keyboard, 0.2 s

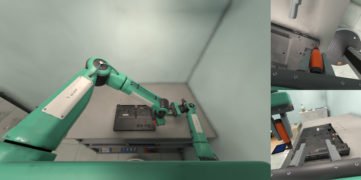R 225 643 390, -99 12 -1, -1 0 100, 50. L 149 632 283, 0 100 0, 17 0 -99, 26. Base. Head 0 46. Camera 761, 0 72 69, 100 0 0

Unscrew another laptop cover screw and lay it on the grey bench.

L> d1 s2 e1 x26
